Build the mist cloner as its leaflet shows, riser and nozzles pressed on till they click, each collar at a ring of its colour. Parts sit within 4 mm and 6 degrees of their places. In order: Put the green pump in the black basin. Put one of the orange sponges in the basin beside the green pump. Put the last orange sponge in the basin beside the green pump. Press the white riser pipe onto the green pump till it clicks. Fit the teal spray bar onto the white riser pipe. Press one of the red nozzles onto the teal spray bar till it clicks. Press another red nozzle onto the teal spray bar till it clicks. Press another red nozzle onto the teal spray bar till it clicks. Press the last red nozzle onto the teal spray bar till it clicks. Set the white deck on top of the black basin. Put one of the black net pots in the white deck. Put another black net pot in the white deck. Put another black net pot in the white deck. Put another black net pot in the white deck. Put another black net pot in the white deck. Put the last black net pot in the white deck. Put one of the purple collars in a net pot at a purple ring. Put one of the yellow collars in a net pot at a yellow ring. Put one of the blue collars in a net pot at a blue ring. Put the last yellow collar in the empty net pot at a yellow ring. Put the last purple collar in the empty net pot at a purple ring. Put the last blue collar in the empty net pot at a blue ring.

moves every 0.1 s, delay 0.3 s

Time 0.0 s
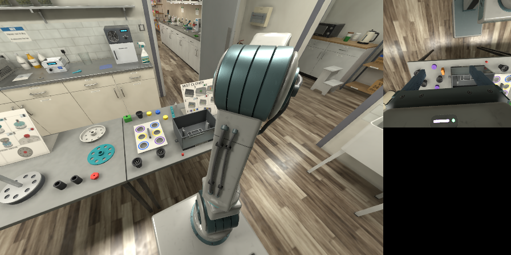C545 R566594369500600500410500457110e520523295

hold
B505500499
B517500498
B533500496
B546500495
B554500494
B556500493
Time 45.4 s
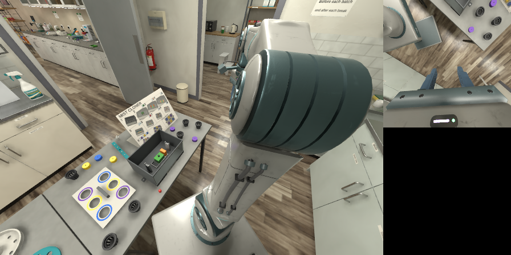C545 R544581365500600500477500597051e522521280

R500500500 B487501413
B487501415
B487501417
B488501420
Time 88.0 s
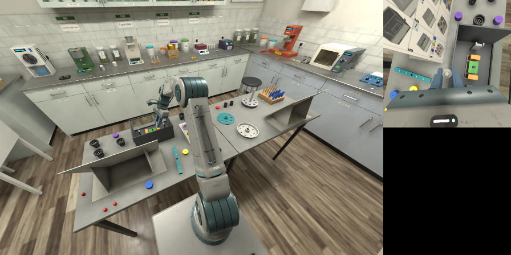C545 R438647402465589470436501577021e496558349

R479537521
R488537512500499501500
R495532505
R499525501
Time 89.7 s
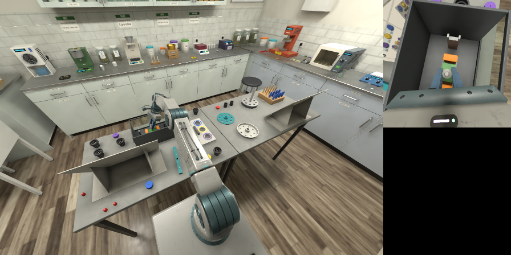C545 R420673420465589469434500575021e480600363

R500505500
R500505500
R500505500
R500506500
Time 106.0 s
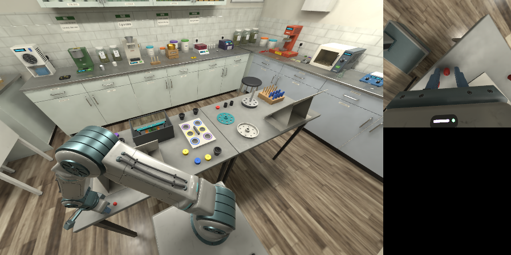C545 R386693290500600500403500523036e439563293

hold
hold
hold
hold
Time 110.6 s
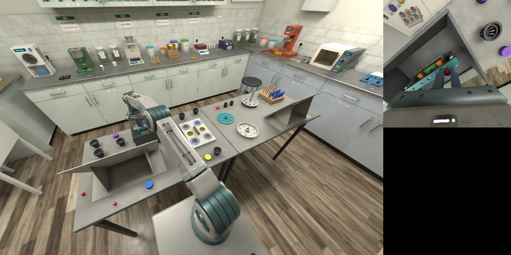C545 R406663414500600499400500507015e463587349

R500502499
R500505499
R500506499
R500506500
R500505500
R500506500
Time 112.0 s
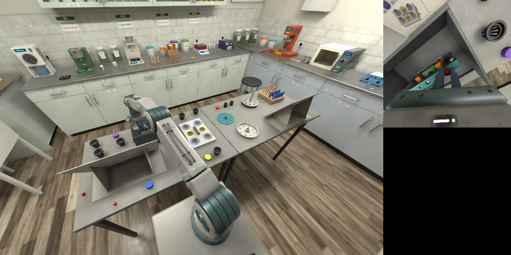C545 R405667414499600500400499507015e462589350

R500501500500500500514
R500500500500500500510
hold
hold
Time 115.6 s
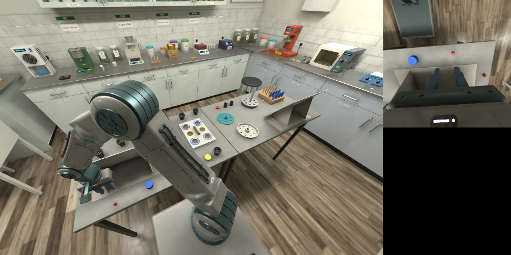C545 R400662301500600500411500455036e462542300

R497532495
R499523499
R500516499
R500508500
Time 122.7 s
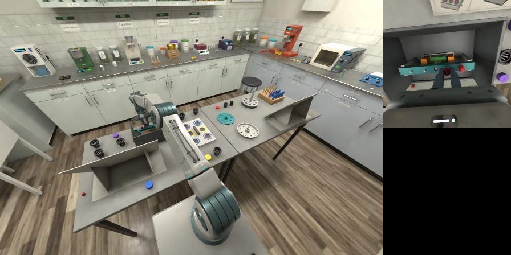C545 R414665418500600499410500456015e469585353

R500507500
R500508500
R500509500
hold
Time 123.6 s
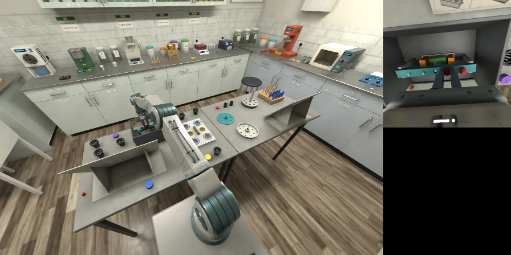C545 R414668418500600500410500456015e468586353

R500493500
R500487500
R500478500
R500471500
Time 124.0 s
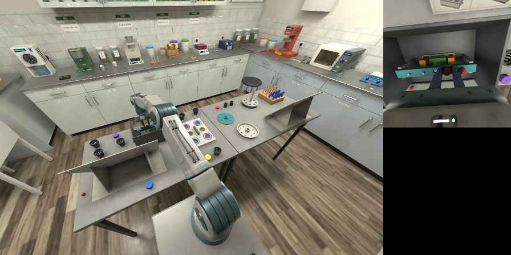C545 R414668418500600500410500456025e469586353

R500467500
R500469499
R500474500
R500481500
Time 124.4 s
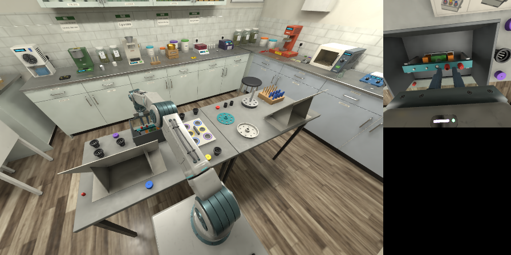C545 R414657418500600500410500456025e469581351

R500493500
R501502500
R501505500
hold
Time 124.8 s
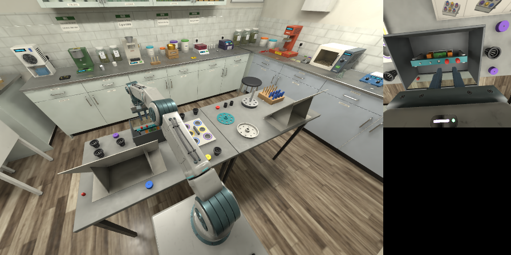C545 R414647418500600500410500456025e470579350

hold
hold
B504500501
B517500502
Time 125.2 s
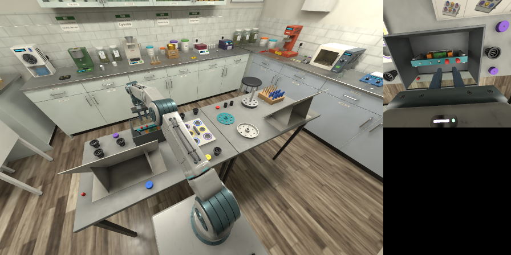C545 R414649418500600500410500456025e470579350

B533500504
B544500506
B546500506
B539500506
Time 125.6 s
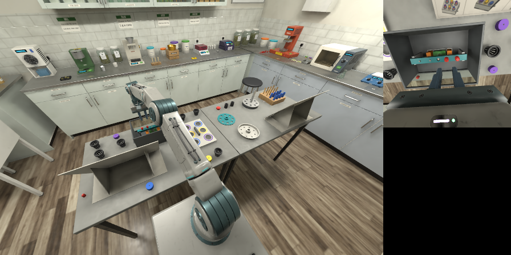C545 R414648418500600500410500456025e469579351

B525500504
hold
hold
hold
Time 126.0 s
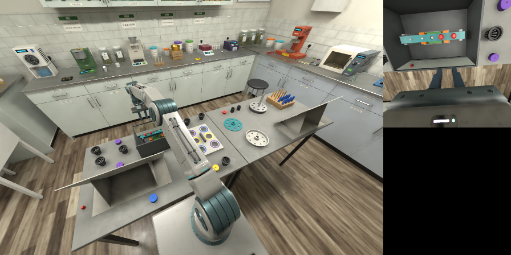C545 R414649418500600500410500456025e471579349

hold
hold
hold
hold
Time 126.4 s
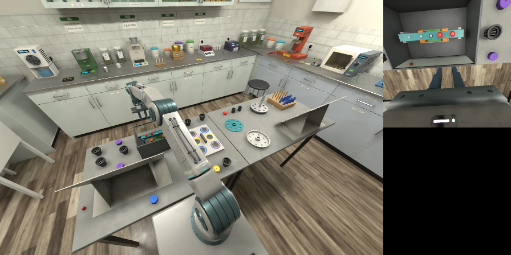C545 R414649418500600500410500456025e470579350

hold
R498493495501501500500
R495487488501502501511
R489483476502504501500
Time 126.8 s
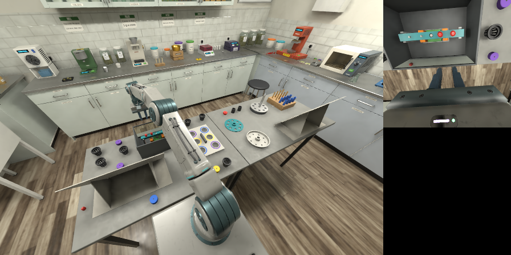C545 R414649418500600500410500456025e470579350

R484485466503505501500
R480487458504507502500
R479489453505508502500
R478491452505509502500
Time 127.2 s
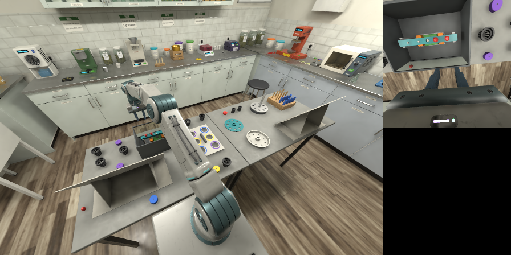C545 R410643409499600503408500460036e470568344

R478492452506509502500
R478492452506509501500
R478491452506510501500
R478492452506511501500
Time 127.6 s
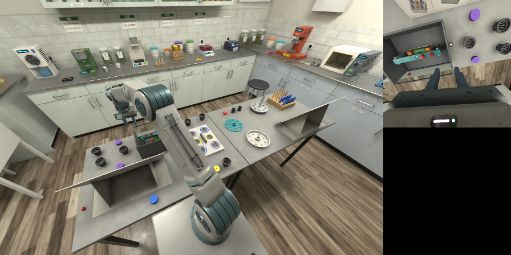C545 R401639389496599511404500473036e468554329

R478492452507511501500
R479491452507511501500
R479491452507511501500
R479492452507511500500
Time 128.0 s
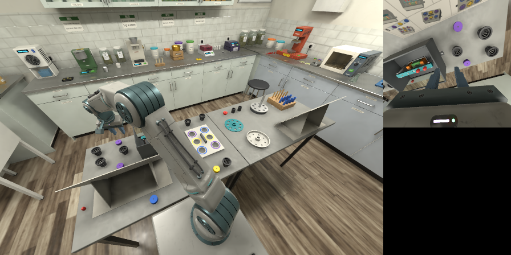C545 R393636371497598520401500486036e465548318

R479492452507511500500
R478491452507511500500
R479491452507511499500
R480492452507511499500
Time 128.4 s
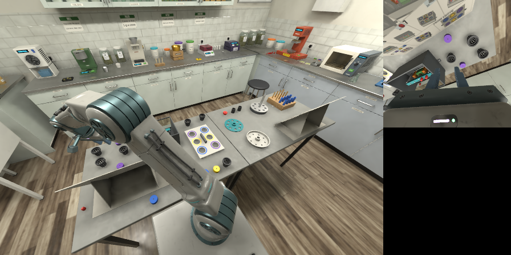C545 R384633350501595530400500502036e460545303

R479492452507511499500
R479492452506510498500
R480492452506510498500
R480494452505509499500
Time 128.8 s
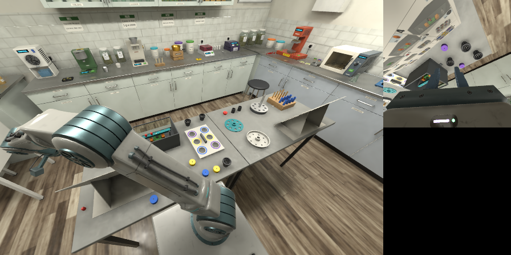C545 R374629327508591540402500521036e451548286

R480497451505508499500
R480503452505508498500
R481513456504507498500
R487530470503505499500
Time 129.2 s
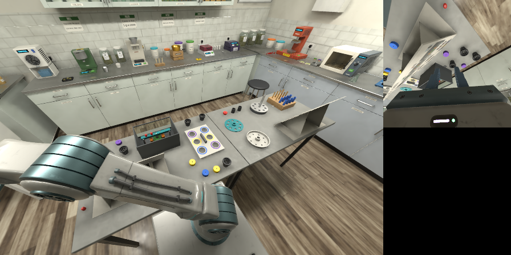C545 R366626309515588545405500532036e444554278

R494545485502503499500
R499553496
R499555499e490519501
R500554500e490520502
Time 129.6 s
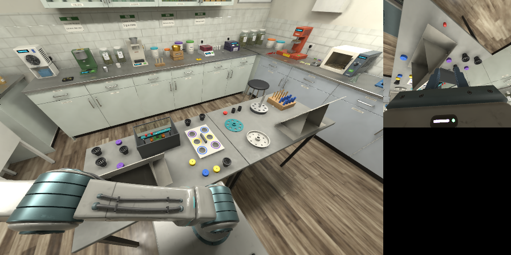C545 R359637293522585548409500541036e433571268

R501554501e490522501
R500552501
R500547500
R500540500
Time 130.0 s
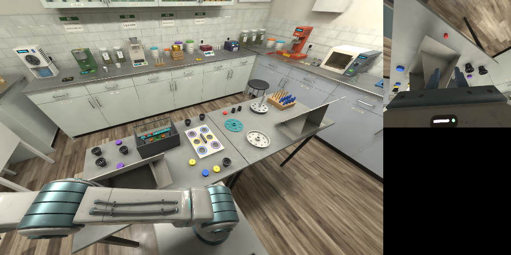C545 R359658293522585548409500541036e430578268

R500532500
R500524500
R501516500
R501508500
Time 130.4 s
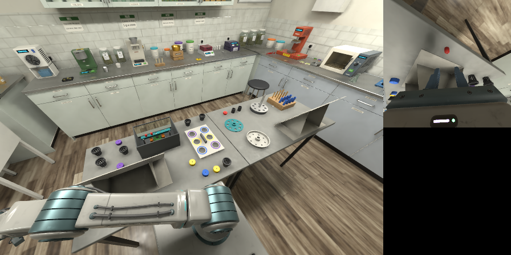C545 R359677293522585548409500541036e426588267

hold
hold
hold
hold
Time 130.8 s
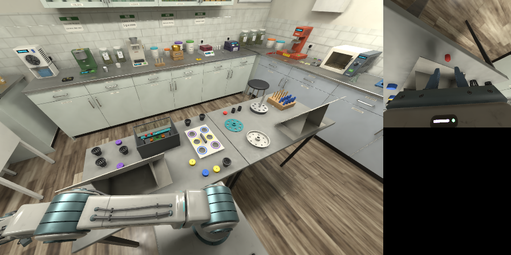C545 R359683293522585548409500541036e425593267

R498506500
R497513500
R497518500
R499518500
R500514500
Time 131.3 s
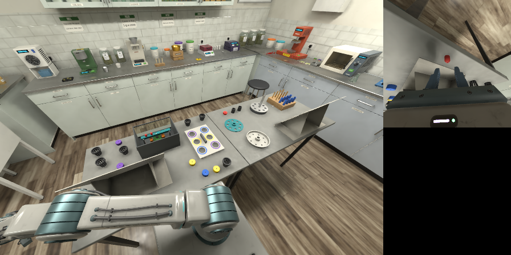C545 R359684293522585548409500541036e424594267

R500510500
hold
hold
hold
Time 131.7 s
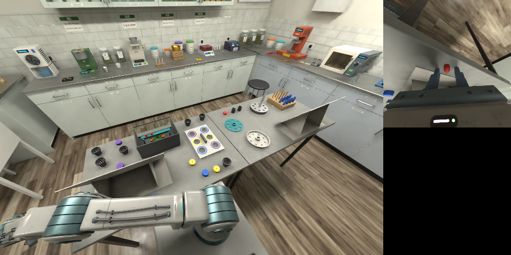C545 R358691293522585548409500541036e423600267

R501500500500500500471
hold
hold
hold
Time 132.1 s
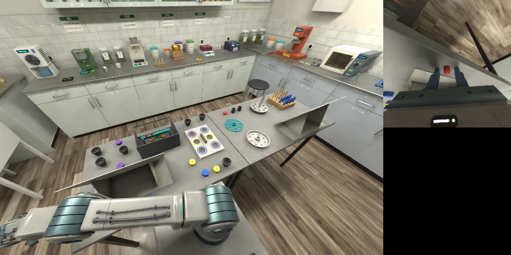C545 R358692293522585548409500541018e423601267

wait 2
R500491500
R500481500
R500467500
R501458500
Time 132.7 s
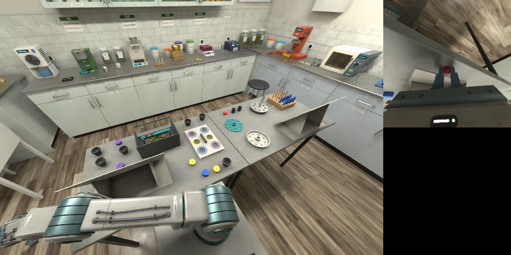C545 R358691293522585548409500541015e423600267

R500450500
R500447500
R500445500
R501446501
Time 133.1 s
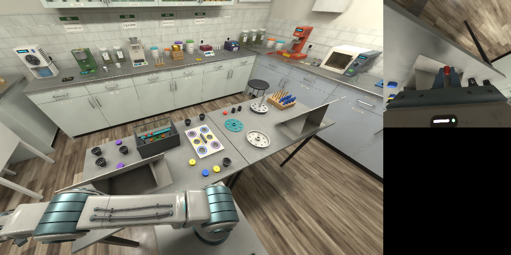C545 R358677292522585548409500541015e425592267

R501447505
R502451512
R503465529
R505481544
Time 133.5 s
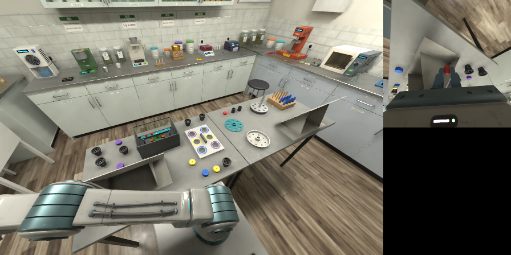C545 R358654293522585548409500541015e429579267

R508495552500499500500e506487527
R512502553
R517505551
R522506550
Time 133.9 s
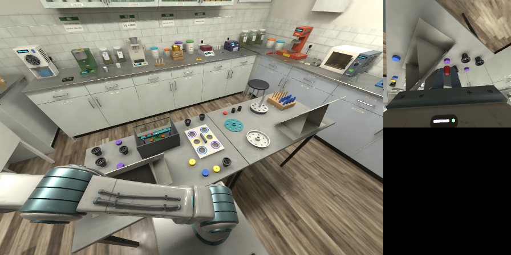C545 R360641306522585548409500541015e432572272

R526505548500499500500
R529505546
R531505544500499500500
R533505543500499500500
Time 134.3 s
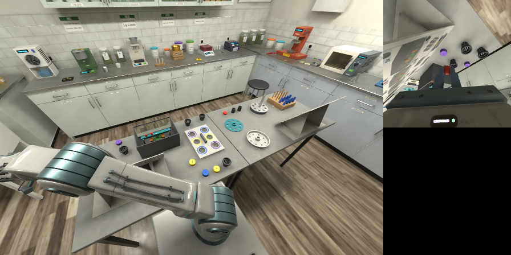C545 R369644331521585548408500540015e438564285

R534505542500499500500
R536505541500499500500
R536505540
R537505539500499500500
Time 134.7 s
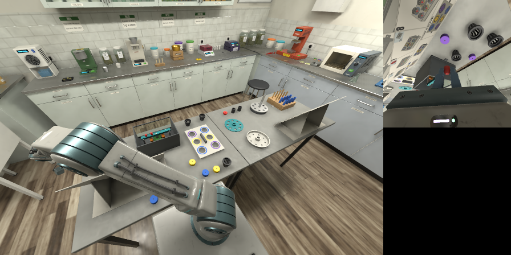C545 R381646347520585549408500538015e442558291

R538505538
R539505538500499500500
R539505538
R539505538500499500500
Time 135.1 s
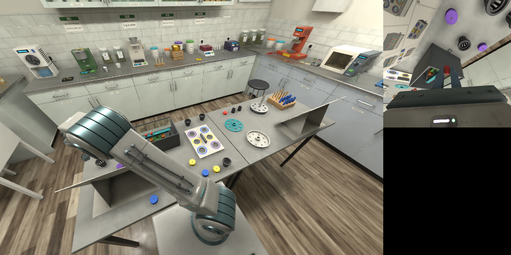C545 R398649366520585549407500537015e451551299

R539505537e516494521
R539505537e517495521
R540505537500499500500e515497520
R540505536
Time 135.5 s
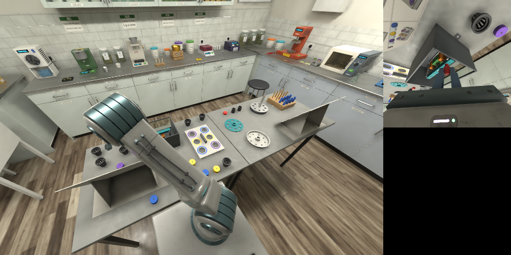C545 R415651382519585549407500536015e457549307

R537506534
R534508531
R527511526500499500500
R521513520
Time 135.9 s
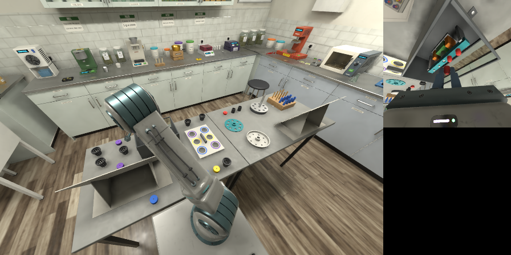C545 R429653396519585550406500535015e462548313

R512513512
R506512505
R501508501
hold
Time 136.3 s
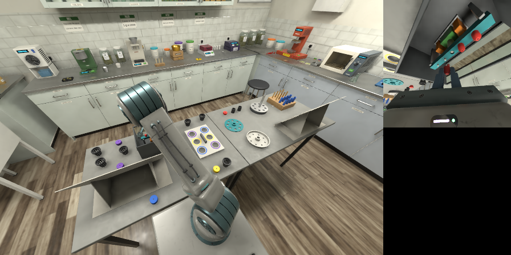C545 R440658406518585549406500535015e464550320

hold
hold
R500501500
R500503500
R501505501
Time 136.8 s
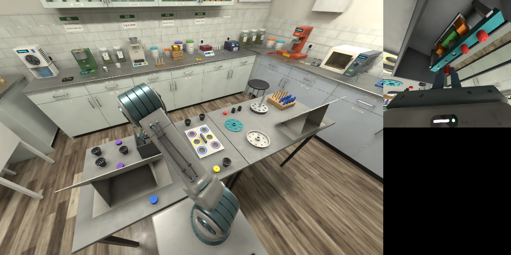C545 R441660407518585550406500534015e463551321

R501506501
R500506501
R500505500
R500505500
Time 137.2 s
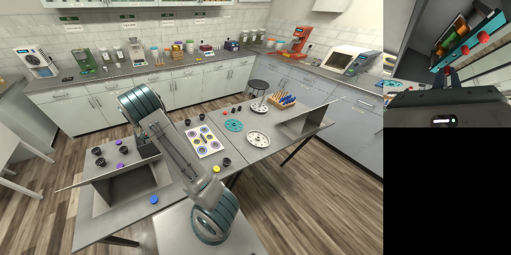C545 R441662407518585550406500534015e463552322

R500506500
R500506500
R500506500
R500507500
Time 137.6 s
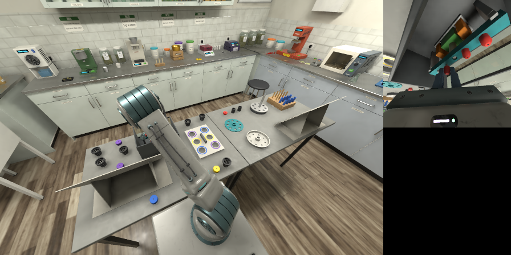C545 R441664407518585550406500534015e462553322

R500508500
R500508500
hold
R500500500
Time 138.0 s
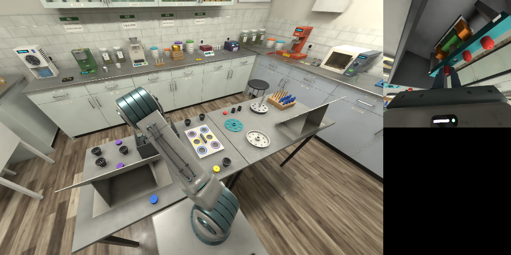C545 R441666407518585550406500534015e460555323

hold
hold
hold
hold
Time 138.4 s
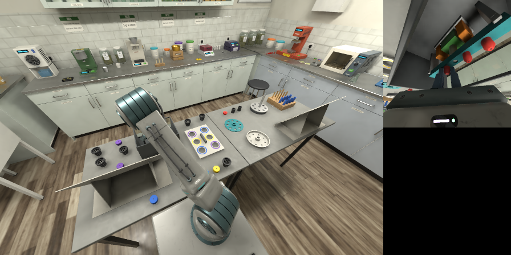C545 R441666407518585550406500534015e460555322

hold
R500500500500500500515
R500500500500500500510
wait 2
R500498500
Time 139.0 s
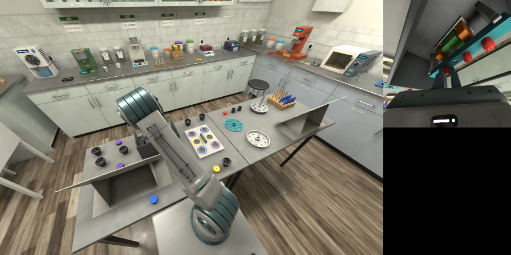C545 R441666407518585550406500534028e461555323

R500491500
R502481501498502501500
R506470502493508503505
R514466506487514506500
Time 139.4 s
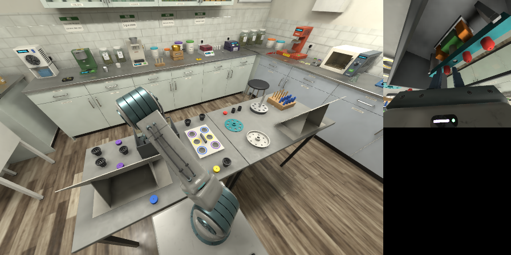C545 R441666407518585550406500534025e461555323

R526474513483519509500
R533486519480523512500
R533495524480525515500
R528500527481525517500
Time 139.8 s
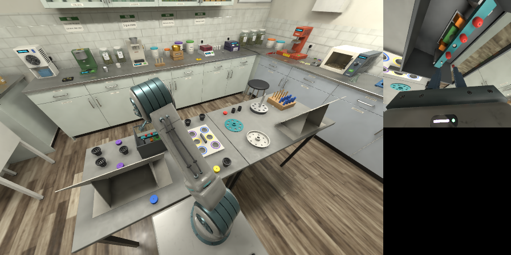C545 R447653410519593532414500551030e474549329

R521501531483525519503
R513501535485524520500
R505500539487524521494
R498502542489524522500
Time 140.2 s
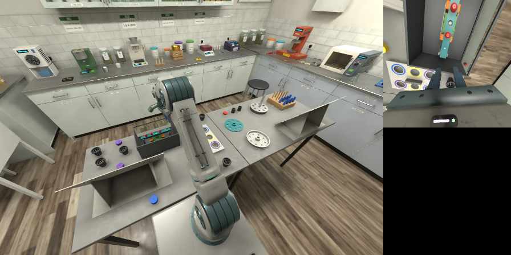C545 R457651419505600504435500576031e485554341

R492506545491525523500
R489514543493523523500
R491531532496519519500
R494544519498514514500
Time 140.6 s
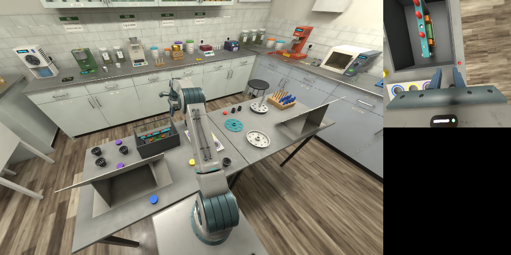C545 R458652436472596490465500594027e497571358

R496549508499508507500
R498547502
R499540500
R500531499
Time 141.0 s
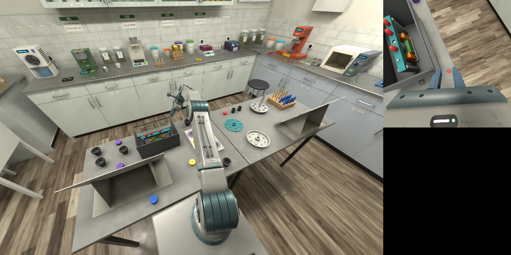C545 R456665448448585494489501599027e504592367

R500521500
R500514500
hold
hold
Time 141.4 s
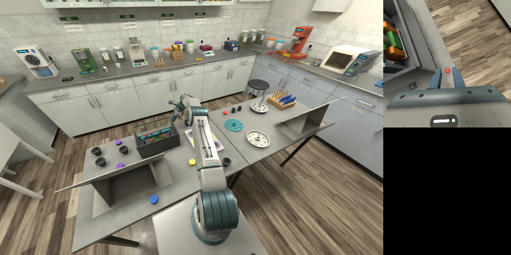C545 R455681448448585494490501600027e504603370

hold
hold
R496506499
R493512499
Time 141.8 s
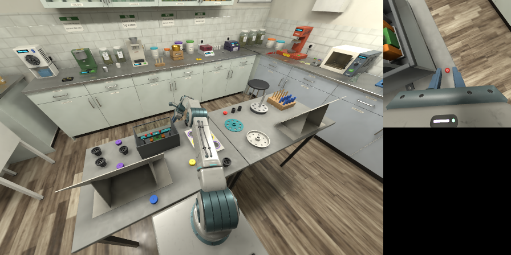C545 R455683448448585495490500600027e504604370

R494517499500500501500
R497517500
R500515500
R500510500
R500505500
